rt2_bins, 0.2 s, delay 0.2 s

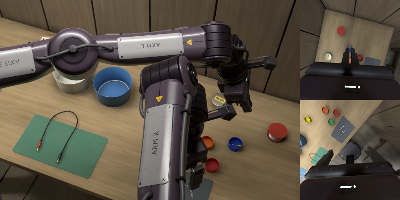R 510 -48 298, 0 0 -100, 0 -100 0, 110. L 757 64 207, 32 -23 -92, -59 -81 0, 6. Camera 279 -422 1136, 23 53 -82, 91 -41 -1

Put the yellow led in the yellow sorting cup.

0 128 127 122 128 128 128 0 128 128 122 128 128 128 237
